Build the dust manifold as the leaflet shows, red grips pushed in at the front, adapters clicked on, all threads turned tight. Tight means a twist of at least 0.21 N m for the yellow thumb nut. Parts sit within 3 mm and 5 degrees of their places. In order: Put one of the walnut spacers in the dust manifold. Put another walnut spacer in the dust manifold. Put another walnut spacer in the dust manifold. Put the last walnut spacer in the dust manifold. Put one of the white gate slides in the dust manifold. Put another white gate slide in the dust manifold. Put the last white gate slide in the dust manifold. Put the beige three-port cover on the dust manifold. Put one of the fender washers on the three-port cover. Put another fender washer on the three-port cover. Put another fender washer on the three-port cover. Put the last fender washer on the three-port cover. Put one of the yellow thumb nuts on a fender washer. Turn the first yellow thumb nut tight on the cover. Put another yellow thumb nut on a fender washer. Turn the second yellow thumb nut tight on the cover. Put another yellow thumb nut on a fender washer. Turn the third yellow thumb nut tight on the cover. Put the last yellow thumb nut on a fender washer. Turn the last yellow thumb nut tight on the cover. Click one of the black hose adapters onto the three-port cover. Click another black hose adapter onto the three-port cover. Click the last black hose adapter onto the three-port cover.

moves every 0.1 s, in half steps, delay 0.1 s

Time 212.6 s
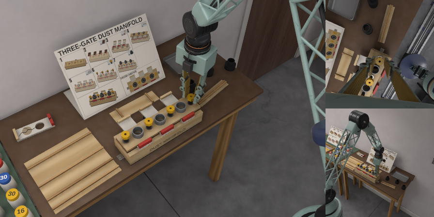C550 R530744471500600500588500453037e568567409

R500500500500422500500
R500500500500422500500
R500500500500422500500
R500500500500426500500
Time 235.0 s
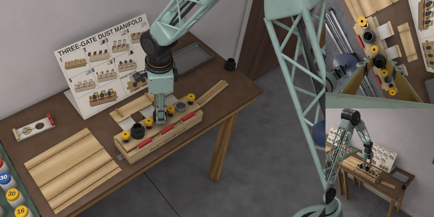C550 R499745449501600500489500599050e550567397

R500504500
R500510500
R500516500
R500520500
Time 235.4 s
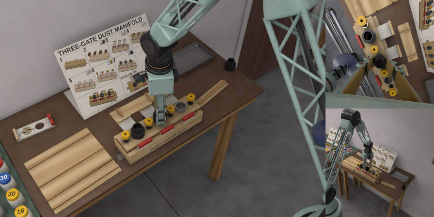C550 R499746449501600500489500599050e549568397

R500524500
R500526500
R500520500
R500522500
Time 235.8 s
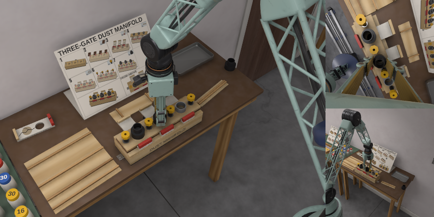C550 R499749449501600500489500599050e548569399

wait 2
R500510500
R501506502
R500500500
R498498501
R498496501
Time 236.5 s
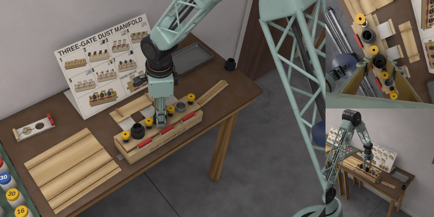C550 R499749449501600500489500599050e548570399

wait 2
R501496502502500499510
hold
R500498500
hold
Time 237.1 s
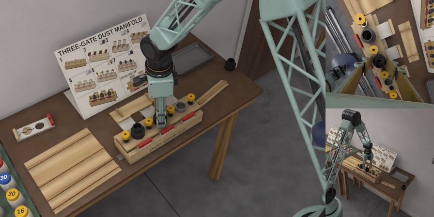C550 R499748449501600501489499599061e548569398

R499496498
R500486500
R500468500
R500452500
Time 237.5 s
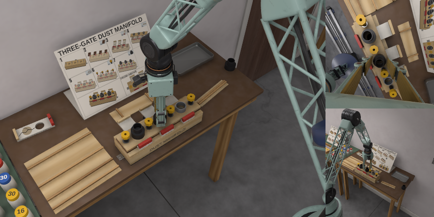C550 R499745449501600501489499599061e549568397

R503438503
R510434511498504501500
R525448529498512501505
R543472551500520500500
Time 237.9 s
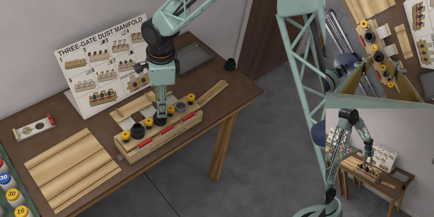C550 R501732451501600501492499600061e557562392

R558498569499526498500
R565514579499530498500
R569520582500530500500
R571522583502532499500
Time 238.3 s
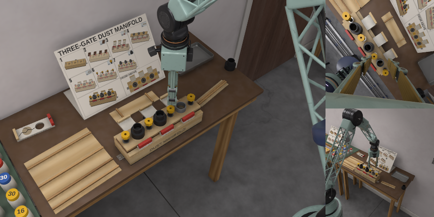C550 R513733465501600500510500599066e561563399

R571520583502532499500
R571520583504532499500
R573522583504532499500
R571520583504532499500
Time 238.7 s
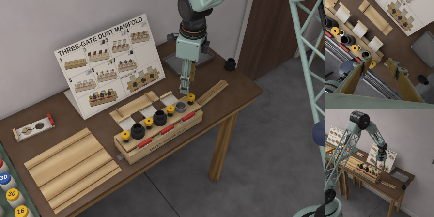C550 R530738485499600499536501593066e570568414

R571522583503532497500
R571522583503532497500
R573522583504532499500
R574520584504532499500
